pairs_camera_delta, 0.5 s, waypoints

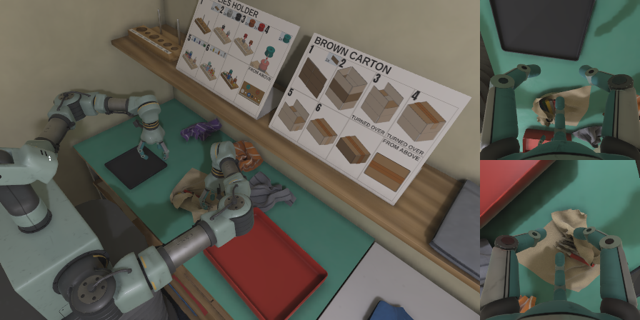R -103 166 1184, -20 80 57, -90 -37 21, 50, tips 0 -33 147, 29 16 147, -28 16 147. L -349 -27 1291, -6 70 71, 7 -71 70, 70, tips 0 42 147, 37 -21 147, -37 -21 146. Base. Camera 1043, 6 -70 -71

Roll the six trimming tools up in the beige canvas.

R: position x=+41 y=+34 z=-71 rotation rx=+10.6 ry=-1.3 rz=-11.5 grip=-1 thumb thumb_x=+0 thumb_y=+1 thumb_z=+0 index index_x=+0 index_y=+0 index_z=+0 middle middle_x=+0 middle_y=+0 middle_z=+0 | L: position x=+0 y=+0 z=-1 rotation rx=+0.1 ry=+0.0 rz=+0.0 grip=+1 thumb thumb_x=+0 thumb_y=+0 thumb_z=+0 index index_x=+0 index_y=+0 index_z=+0 middle middle_x=-1 middle_y=+0 middle_z=+0 | base forward=+0 left=+0 turn_left=+0.0
